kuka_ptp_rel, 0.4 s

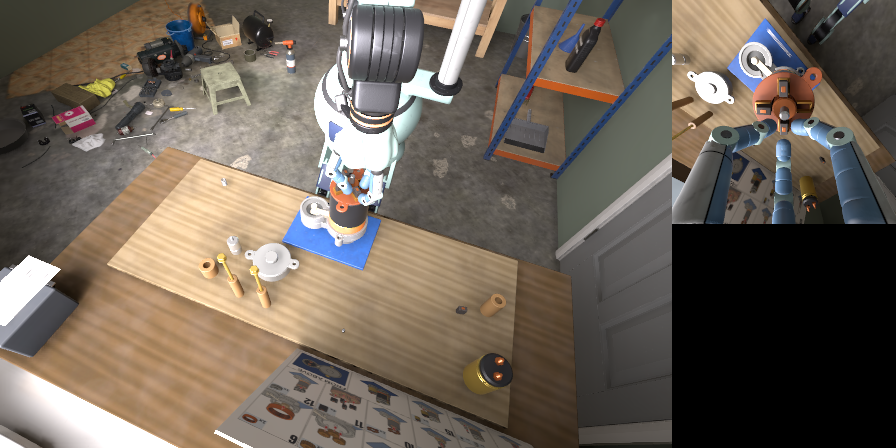R joints -17 12 106 -4 56 -86, 410 125 1006, -4 -2 -100, -27 96 -1, 20, tips 0 -18 147, 15 9 147, -15 8 147. Torso joints 251. Base. Camera 782 206 1438, -54 -17 -82, -36 93 4

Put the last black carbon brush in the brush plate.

PTP_REL {A1 -0.05, A2 -0.83, A3 -0.86, A4 0.07, A5 1.70, A6 -0.08}
GRIP(20.1)
